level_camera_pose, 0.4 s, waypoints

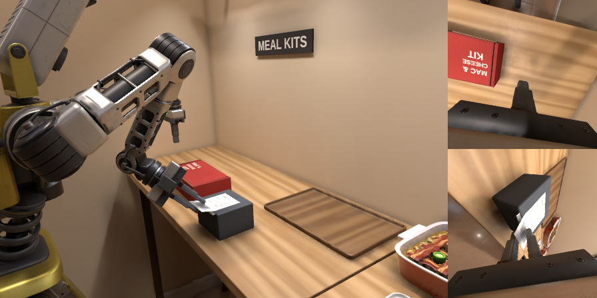R -92 368 763, 78 61 -12, 61 -70 36, 17. L -209 305 1225, 0 100 0, -47 1 88, 0. Base. Camera 1311, -2 28 96, 100 7 0
R477592441578561488561430536017 L448576556500600500453501588000 B500500500

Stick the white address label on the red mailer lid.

R477589441578561488561430536014 L448576556500600499453501588000
